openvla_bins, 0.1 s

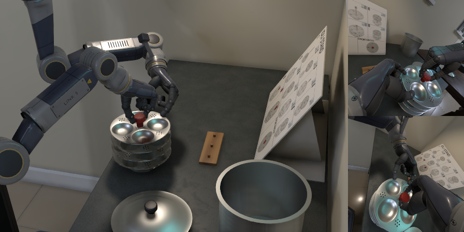R -93 2 1326, 3 84 55, 74 -39 55, 13, tips 18 27 124, 15 66 125, 6 45 63, -10 43 56, -22 42 51. L -58 -18 1391, -41 84 -35, -87 -25 43, 34, tips 16 -13 124, 15 -80 125, 6 -44 74, -10 -41 66, -21 -39 60. Base. Camera 884, -3 -83 -55

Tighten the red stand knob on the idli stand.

128 128 128 129 108 114 1 128 128 128 128 128 128 128 128 128 128 128 128 128 128 128 128 128 128 128 128 128 88 128 128 128 128 128 128 128 128 128 128 128 128 128 128 128 128 128 128
